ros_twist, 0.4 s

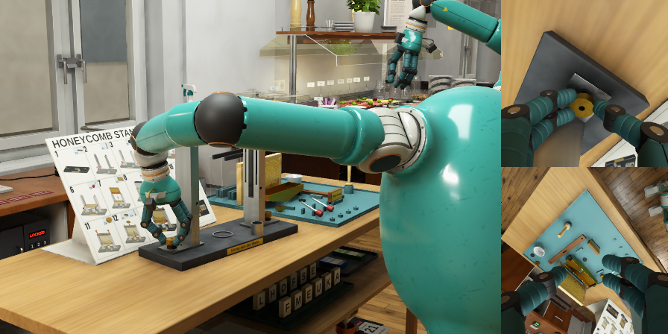R 428 -320 366, 26 15 -95, -90 40 -18, 38, tips 0 -28 145, 12 27 147, -12 27 147. L 421 466 51, 3 -22 -97, 79 61 -11, 17, tips 0 17 143, 12 -16 145, -12 -18 146. Base. Camera -743 1211 480, 75 -63 -19, -64 -77 0

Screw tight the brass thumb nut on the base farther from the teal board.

right_twist: {linear: {x: 0.000, y: 0.000, z: 0.000}, angular: {x: 0.00, y: 0.00, z: 0.00}}
right_gripper: {position: 0.038}
right_thumb: {thumb_x: 0.000, thumb_y: 0.000, thumb_z: 0.000}
right_index: {index_x: 0.000, index_y: 0.000, index_z: 0.000}
right_middle: {middle_x: 0.000, middle_y: 0.000, middle_z: 0.000}
left_twist: {linear: {x: -0.001, y: -0.003, z: 0.001}, angular: {x: 0.05, y: -0.40, z: -1.78}}
left_gripper: {position: 0.000}
left_thumb: {thumb_x: 0.000, thumb_y: 0.009, thumb_z: 0.008}
left_index: {index_x: 0.000, index_y: -0.004, index_z: 0.005}
left_middle: {middle_x: 0.000, middle_y: -0.004, middle_z: 0.003}
cmd_vel: {linear: {x: 0.000, y: 0.000}, angular: {z: 0.000}}
